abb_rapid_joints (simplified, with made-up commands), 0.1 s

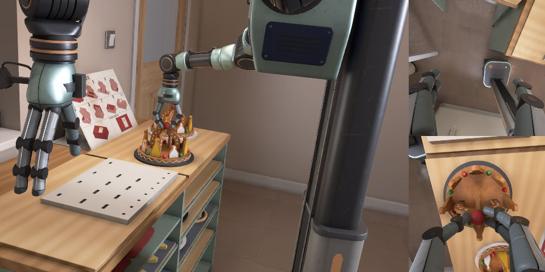R joints 3 55 64 57 -78 -10, 385 -635 144, 0 0 -100, 98 -21 0, 24, tips 0 -21 145, 12 19 147, -12 22 146. L joints -33 137 127 -73 37 -47, 387 344 343, 0 0 -100, 0 -100 0, 126, tips 0 75 145, 12 -74 147, -12 -74 147. Torso joints 896. Base. Camera 144 881 573, 6 -96 -29, -99 -9 10
T_ROB_R: MoveAbsJ [2.7,54.8,63.9,56.5,-77.9,-9.5], v10, fine, tool0;
T_ROB_R: g_MoveTo 24.4;
T_ROB_R: Set_thumb [0.0,-21.0,145.5];
T_ROB_R: Set_index [11.5,19.2,146.7];
T_ROB_R: Set_middle [-11.5,21.8,146.5];
T_ROB_L: MoveAbsJ [-32.7,136.9,126.7,-73.4,36.8,-47.2], v10, fine, tool0;
T_ROB_L: g_MoveTo 126.1;
T_ROB_L: Set_thumb [0.0,75.1,145.4];
T_ROB_L: Set_index [11.5,-74.1,146.5];
T_ROB_L: Set_middle [-11.5,-74.1,146.5];
Set_torso [895.5];
Set_base [0.0,0.0,0.0];

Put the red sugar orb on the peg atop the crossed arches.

T_ROB_R: MoveAbsJ [2.7,54.8,64.0,56.6,-77.9,-9.5], v10, fine, tool0;
T_ROB_R: g_MoveTo 47.6;
T_ROB_R: Set_thumb [0.0,-36.0,145.5];
T_ROB_R: Set_index [11.5,35.2,146.7];
T_ROB_R: Set_middle [-11.5,36.8,146.5];
T_ROB_L: MoveAbsJ [-32.6,136.8,126.7,-73.5,36.9,-47.2], v10, fine, tool0;
Set_base [0.0,-0.1,0.0];
